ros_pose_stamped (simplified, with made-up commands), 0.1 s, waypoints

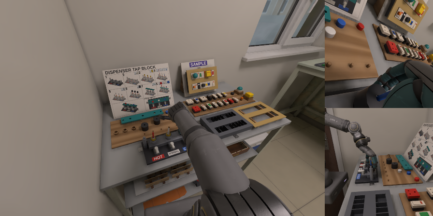R 422 -41 72, 0 0 -100, 74 -68 0, 39, tips 13 13 105, 18 65 106, 3 65 106. Camera 24 142 538, 77 -15 -62, -20 -98 0
pose: {position: {x: 0.4216, y: -0.0410, z: 0.0718}, orientation: {x: -0.915, y: -0.403, z: 0.001, w: 0.002}}
gripper: {position: 0.0389}
thumb: {thumb_x: 0.0130, thumb_y: 0.0132, thumb_z: 0.1047}
index: {index_x: 0.0178, index_y: 0.0648, index_z: 0.1055}
middle: {middle_x: 0.0031, middle_y: 0.0646, middle_z: 0.1057}

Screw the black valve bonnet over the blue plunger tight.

pose: {position: {x: 0.4197, y: -0.0406, z: 0.0718}, orientation: {x: -0.729, y: -0.685, z: 0.000, w: 0.000}}
gripper: {position: 0.0470}
thumb: {thumb_x: 0.0130, thumb_y: 0.0093, thumb_z: 0.1047}
index: {index_x: 0.0178, index_y: 0.0692, index_z: 0.1055}
middle: {middle_x: 0.0031, middle_y: 0.0690, middle_z: 0.1057}
